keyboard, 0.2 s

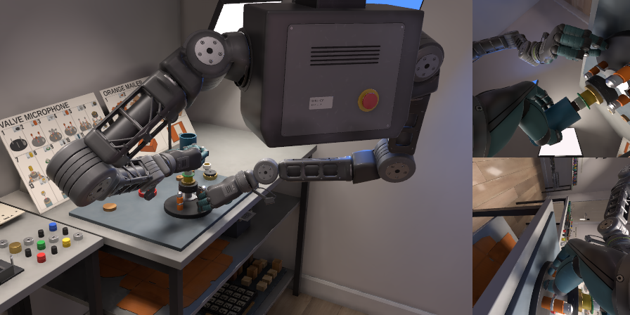R -75 701 1370, -58 62 52, -68 -2 -73, 5, tips 14 33 124, 15 60 126, 6 44 74, -10 40 66. L -124 541 1411, -7 0 100, -100 0 -7, 43, tips 15 -17 124, 23 -75 125, 6 -75 126, -10 -42 56. Base. Camera 738, 1 37 93, 100 -3 0

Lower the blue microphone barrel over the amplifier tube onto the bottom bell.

L> f11 x14
